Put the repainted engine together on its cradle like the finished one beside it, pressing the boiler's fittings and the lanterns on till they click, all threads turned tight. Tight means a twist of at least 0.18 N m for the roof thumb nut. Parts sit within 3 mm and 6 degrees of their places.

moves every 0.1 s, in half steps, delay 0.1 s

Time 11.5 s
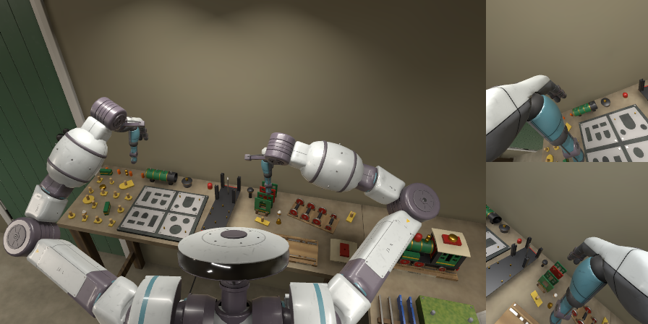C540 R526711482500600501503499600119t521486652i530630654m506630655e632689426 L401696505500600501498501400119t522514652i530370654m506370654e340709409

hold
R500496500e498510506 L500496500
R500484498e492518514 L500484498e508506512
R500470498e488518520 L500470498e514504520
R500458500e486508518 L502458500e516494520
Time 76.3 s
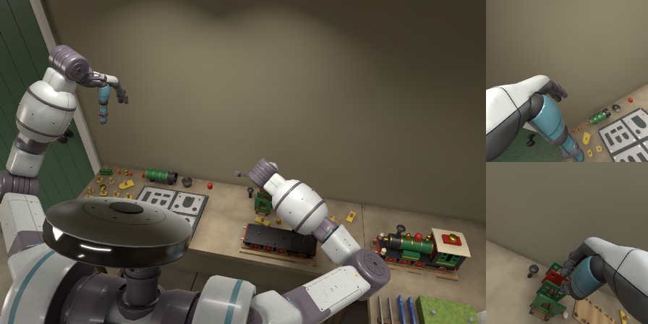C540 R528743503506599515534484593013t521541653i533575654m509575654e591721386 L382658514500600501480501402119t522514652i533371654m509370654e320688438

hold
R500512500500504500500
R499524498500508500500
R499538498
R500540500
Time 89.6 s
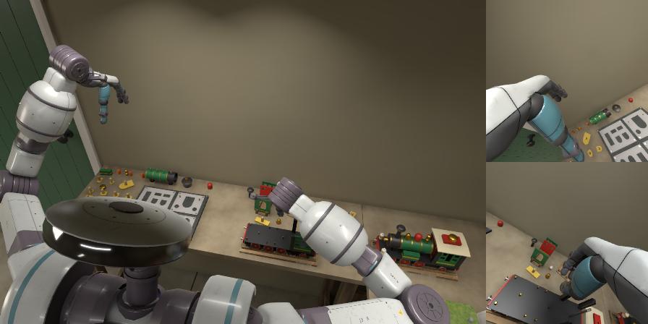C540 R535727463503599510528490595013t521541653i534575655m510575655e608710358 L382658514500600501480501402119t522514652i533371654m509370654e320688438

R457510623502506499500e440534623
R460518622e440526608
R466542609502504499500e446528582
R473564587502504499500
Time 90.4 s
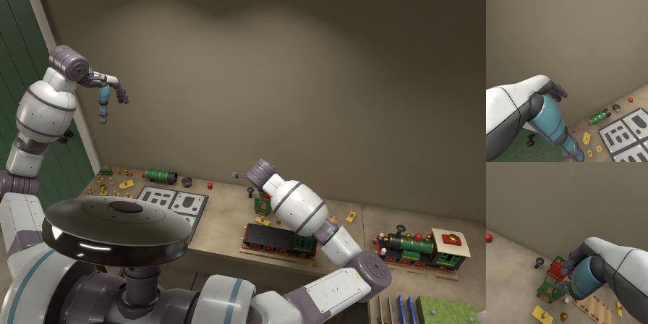C540 R525743495504599509532490594013t521541653i534575655m510575655e591722384 L382658514500600501480501402119t522514652i533371654m509370654e320688438

R502506499502502499500
hold
hold
hold
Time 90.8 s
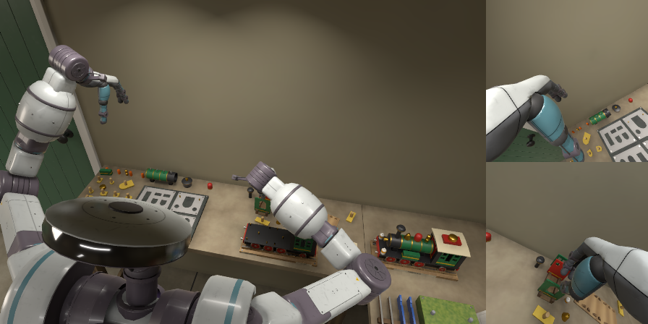C540 R525743495504599510533489594013t521541653i534575655m510575655e591723384 L382658514500600501480501402119t522514652i533371654m509370654e320688438

hold
R501512502500504500500
R501526502500508500500
R500538500500508500500
R500540500e499512492
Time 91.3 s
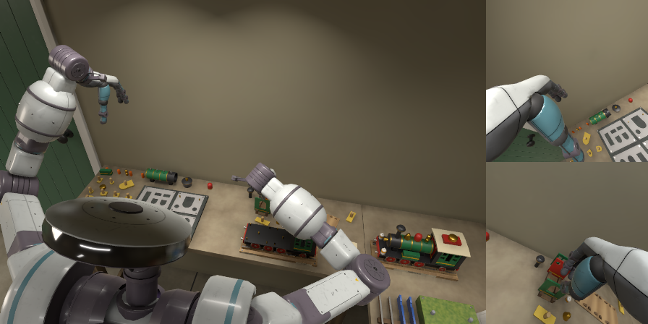C540 R525747495505599510536489592013t521541653i534575655m510575655e590725383 L382658514500600501480501402119t522514652i533371654m509370654e320688438

R500536500e503508490
R502528499
R500520500
R500512500
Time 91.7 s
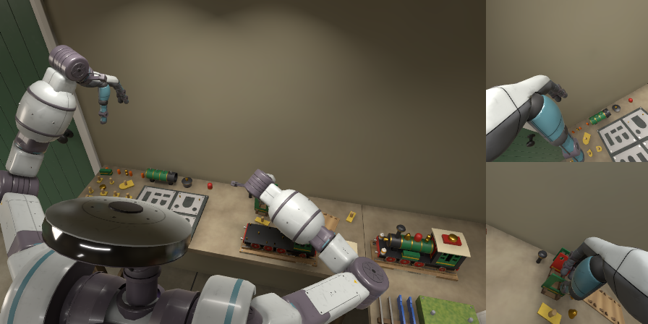C540 R525754495505599510537489592013t521541653i534575655m510575655e590727382 L382658514500600501480501402119t522514652i533371654m509370654e320688438

R500506500
hold
hold
Rt500504500i500496500m500496500
Rt500506500i500495500m500495500
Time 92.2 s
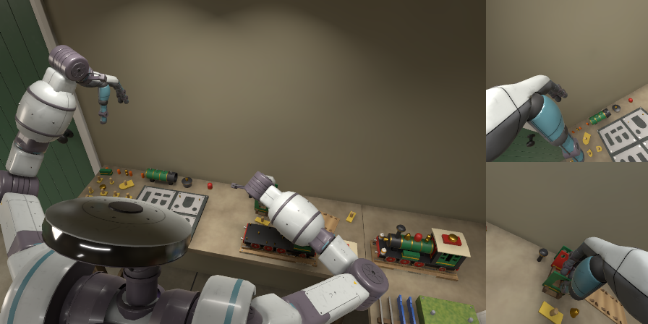C540 R525755495505599510537489592013t521541653i534574655m510575655e590727382 L382658514500600501480501402119t522514652i533371654m509370654e320688438

Rt500506500i500495500m500494500
Rt500505500i500494500m500494500
Rt500505500i500495500m500494500
Rt501503499i499499499m499498499
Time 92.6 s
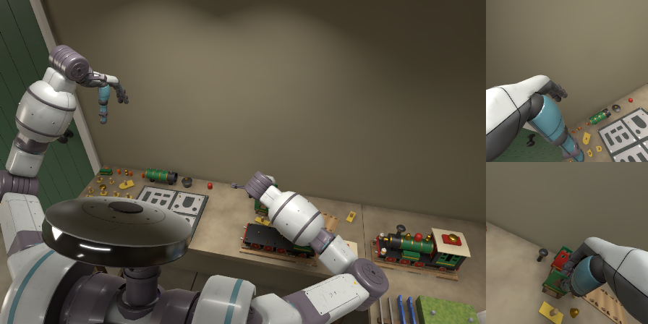C540 R525755495505599510537489592001t521546654i534568655m510569655e590727382 L382658514500600501480501402119t522514652i533371654m509370654e320688438

Rt501508497i499499499m499498498
Rt502512495i499497498m499496497
Rt501512496i499495498m499495497
Ri499494498m499493497
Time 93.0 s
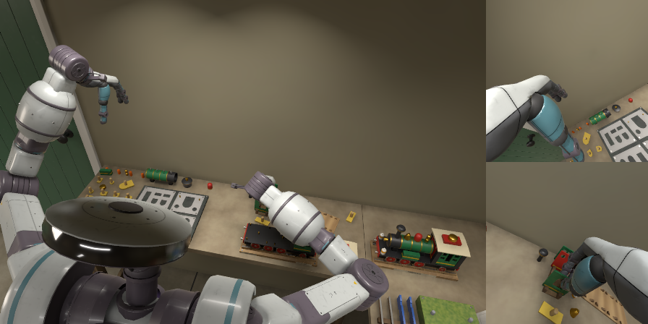C540 R525755495505599510537489592000t521548653i534568655m509569655e590727382 L382658514500600501480501402119t522514652i533371654m509370654e320688438

hold
hold
R500476500
R500450500500496500500
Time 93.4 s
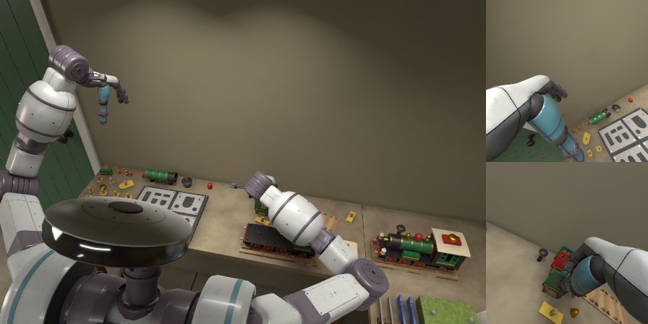C540 R525755495505599510537489592000t521548653i534567654m509568655e590727382 L382658514500600501480501402119t522514652i533371654m509370654e320688438

R502414499498480501500
R506394493496464501500e531442492
R516376485496448501500e544426479
R526374473496438501500
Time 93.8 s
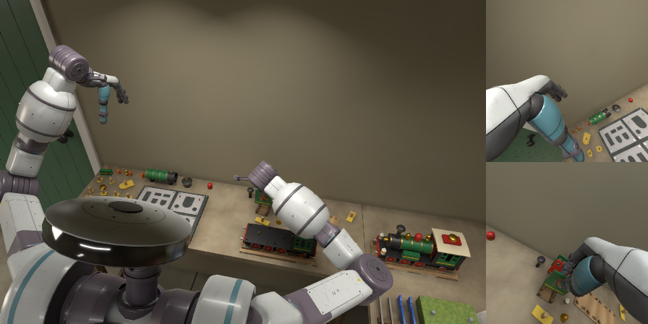C540 R525737494503600509521490597000t521548653i534568654m509568655e595716381 L382658514500600501480501402119t522514652i533371654m509370654e320688438

R542380459496432501500
R556392445497428503500
R571420428497424503500
R580444417500424504500
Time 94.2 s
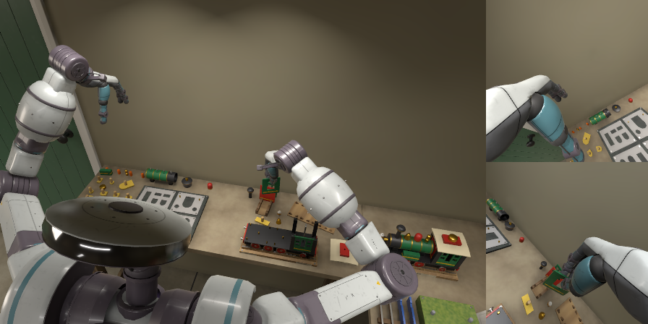C540 R534714485500600508473492596000t521548653i534568654m509568655e605705368 L382658514500600501480501402119t522514652i533371654m509370654e320688438

R588472409500424504500
R592488403498424505500
R594502403498426505500
R594510403500430504500e519484426
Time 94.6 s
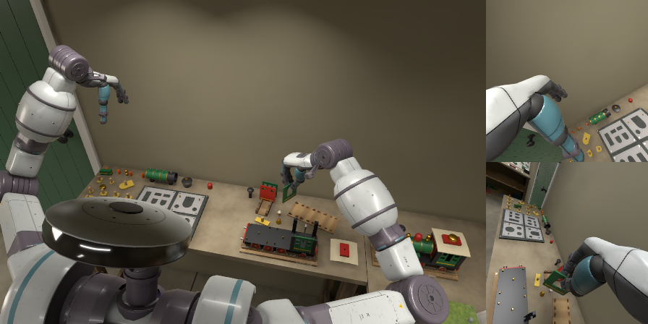C540 R551709466495600506428492569000t521548653i534568654m509568655e612701349 L382658514500600501480501402119t522514652i533371654m509370654e320688438

R589524407500436504500e516484430
R581536414499444503500
R556548438499460503500
R530548467498476501500
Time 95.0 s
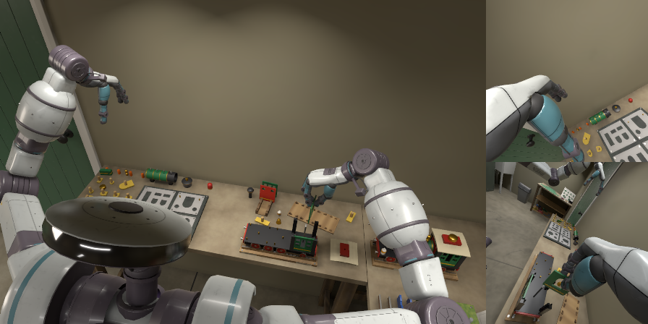C540 R568714448491599505406490533000t521548653i534567654m509568655e615699336 L382658514500600501480501402119t522514652i533371654m509370654e320688438

R511538489497488499500
R504520499497494499500
R502508499
R501502497
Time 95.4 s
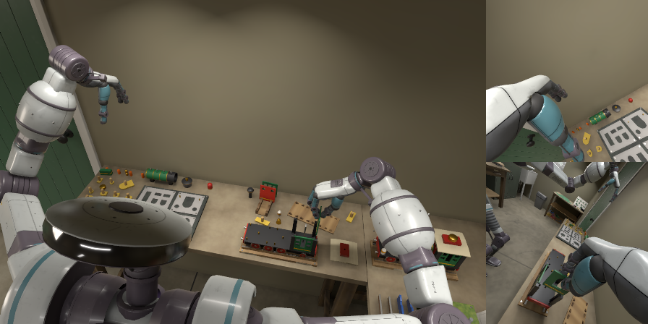C540 R570720445490599504404489526000t521548653i534568654m509568655e615700335 L382658514500600501480501402119t522514652i533371654m509370654e320688438

hold
hold
hold
hold
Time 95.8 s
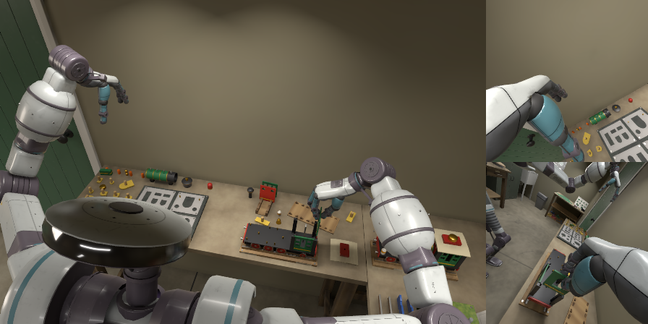C540 R570720445490599504404490526000t521548653i534568654m509568655e615700335 L382658514500600501480501402119t522514652i533371654m509370654e320688438

R497500499500498500500
R499502496500494500500
R498504494501494502500
R499506498
R500508500
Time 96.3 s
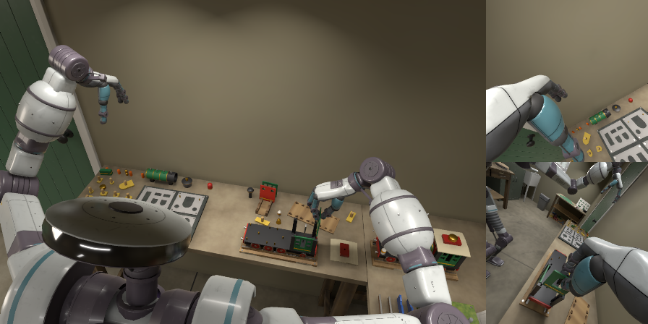C540 R570721444490599504403489523000t521548653i534568654m509568655e615700335 L382658514500600501480501402119t522514652i533371654m509370654e320688438

R500510500
R500510500
R500510500t500511496m500495497
R500512500
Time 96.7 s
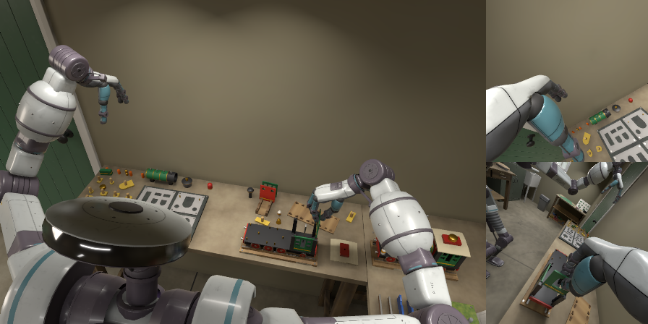C540 R570723444489599503403489523000t521548653i534568654m509568655e615701335 L382658514500600501480501402119t522514652i533371654m509370654e320688438

R500512500
R500510500
hold
hold
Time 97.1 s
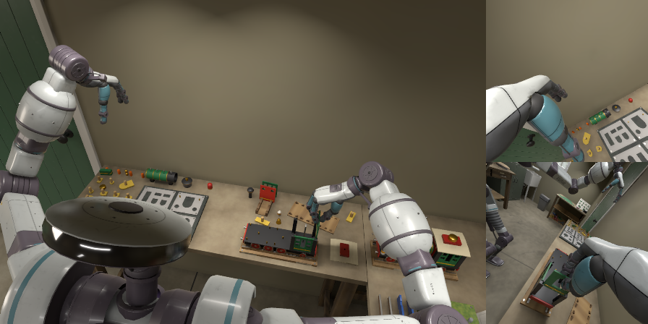C540 R570725444489599503403489523000t521548653i534567654m509568654e615701335 L382658514500600501480501402119t522514652i533371654m509370654e320688438

hold
R499514498
R499530498499498498500
R500542500
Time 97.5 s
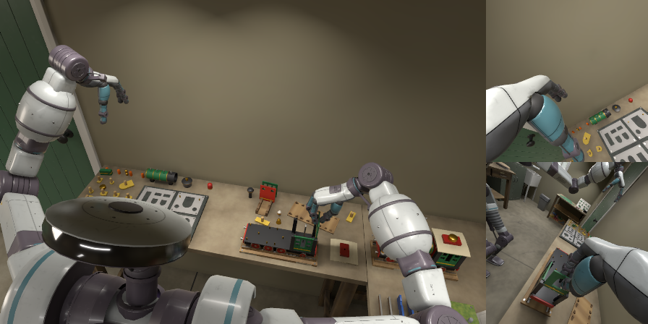C540 R570728444490599503403489522000t521548653i534568654m509568654e615702334 L382658514500600501480501402119t522514652i533371654m509370654e320688438

R501542502500500500500
R500544500
R499542498
R500536500
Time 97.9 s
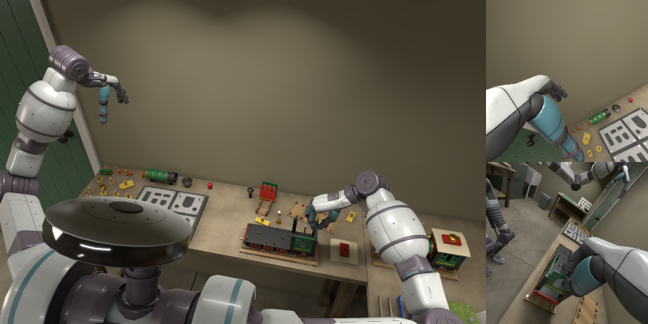C540 R570737444490599503403489522000t521548653i534568654m509568654e614704333 L382658514500600501480501402119t522514652i533371654m509370654e320688438

R500530500e500500496
R500524500
R500516500
R500508500
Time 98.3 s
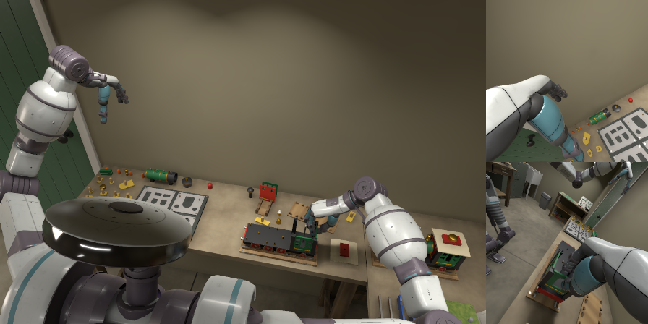C540 R570742444490599503403489522000t521548653i534568654m509568654e614704332 L382658514500600501480501402119t522514652i533371654m509370654e320688438

hold
hold
hold
Rt500506498i499497499m500497499
